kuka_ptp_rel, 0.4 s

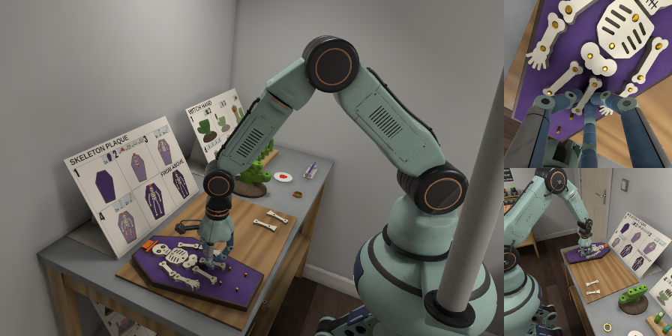R joints -21 38 106 -3 29 105, 432 181 45, -1 2 -100, 14 -99 -2, 10, tips 0 -18 147, 9 8 144, -6 8 145. Torso joints 278. Base. Camera 152 803 695, 28 -84 -47, -92 -37 11

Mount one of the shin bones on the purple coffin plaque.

GRIP(25.0)
SET_thumb({thumb_x 0.0, thumb_y -1.8, thumb_z -0.2})
SET_index({index_x 4.8, index_y 1.8, index_z 2.0})
SET_middle({middle_x -10.0, middle_y 3.0, middle_z 1.0})
